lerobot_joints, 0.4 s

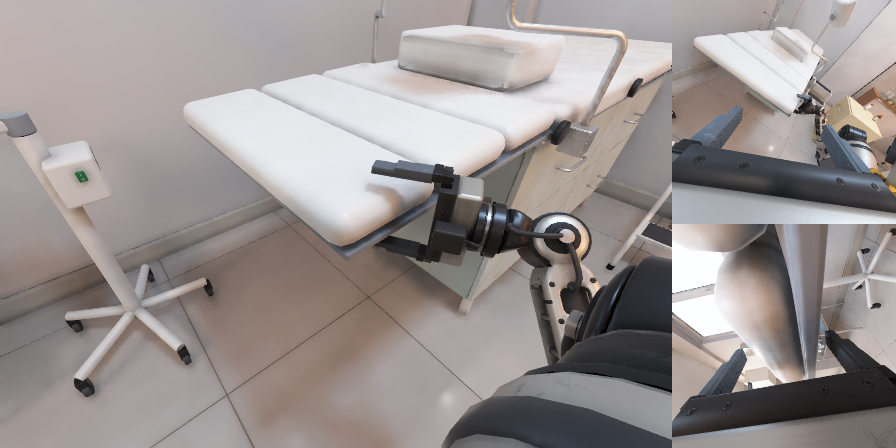R joints -19 11 52 136 -82 68 41, 344 -321 763, 87 50 -1, 0 -3 -100, 110. L joints 75 36 -15 107 -70 88 14, 384 108 1022, 17 -92 -37, -91 -28 29, 110. Torso joints 122. Camera 107 -54 1008, 61 -49 -62, -63 -78 0
{"right_j1.pos": -19.0, "right_j2.pos": 11.2, "right_j3.pos": 52.4, "right_j4.pos": 136.0, "right_j5.pos": -81.6, "right_j6.pos": 68.3, "right_j7.pos": 41.4, "right_grip.pos": 100, "left_j1.pos": 75.4, "left_j2.pos": 36.4, "left_j3.pos": -14.9, "left_j4.pos": 106.9, "left_j5.pos": -69.7, "left_j6.pos": 88.4, "left_j7.pos": 13.8, "left_grip.pos": 100, "t1.pos": 122.1}

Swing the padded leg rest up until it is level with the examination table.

{"right_j1.pos": -24.2, "right_j2.pos": 9.0, "right_j3.pos": 62.1, "right_j4.pos": 136.5, "right_j5.pos": -71.9, "right_j6.pos": 73.0, "right_j7.pos": 38.3, "right_grip.pos": 100, "left_j1.pos": 75.7, "left_j2.pos": 36.3, "left_j3.pos": -14.9, "left_j4.pos": 106.7, "left_j5.pos": -69.6, "left_j6.pos": 88.5, "left_j7.pos": 13.9, "left_grip.pos": 100, "t1.pos": 121.6}
